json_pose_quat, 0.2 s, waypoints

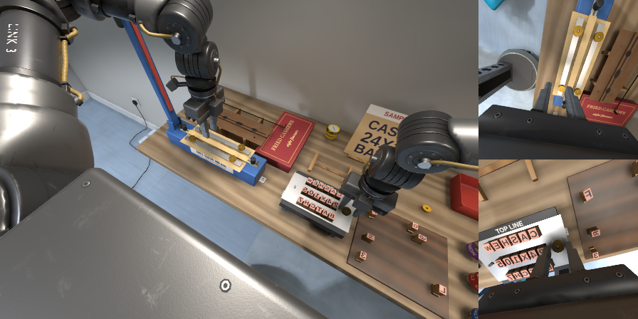R 470 -115 89, 0 0 -100, -9 -100 0, 30. L 431 330 209, 0 0 -100, 100 -1 0, 27. Base. Camera 114 38 620, 52 31 -80, 51 -86 0
{"right": {"position": [0.470, -0.115, 0.089], "rotation": [0.001, 0.999, -0.047, 0.000], "gripper": 0.030}, "left": {"position": [0.431, 0.330, 0.209], "rotation": [0.001, 0.712, 0.702, 0.000], "gripper": 0.027}, "base": [0.000, 0.000, 0.000]}

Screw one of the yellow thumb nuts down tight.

{"right": {"rotation": [0.001, 0.975, 0.222, 0.001]}}
